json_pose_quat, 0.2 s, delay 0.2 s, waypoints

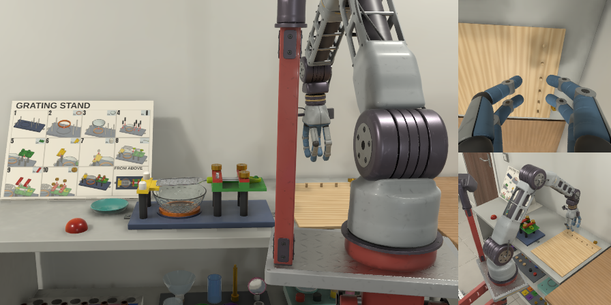R 839 117 956, 2 -7 -100, 96 28 0, 38, tips 19 -27 146, 18 27 147, -18 27 147, -18 -28 146. Base. Camera -589 170 1281, 96 14 -22, 15 -99 0
{"arm": {"position": [0.839, 0.117, 0.956], "rotation": [0.026, 0.601, 0.798, -0.022], "gripper": 0.038, "thumb": [0.019, -0.027, 0.146], "index": [0.018, 0.027, 0.147], "middle": [-0.018, 0.027, 0.147], "ring": [-0.018, -0.028, 0.146]}, "base": [0.000, 0.000, 0.000]}

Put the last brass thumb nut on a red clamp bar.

{"arm": {"position": [0.899, 0.055, 0.946], "rotation": [0.046, 0.265, 0.963, -0.012], "gripper": 0.040, "thumb": [0.019, -0.027, 0.147], "index": [0.018, 0.028, 0.147], "ring": [-0.018, -0.028, 0.147]}}
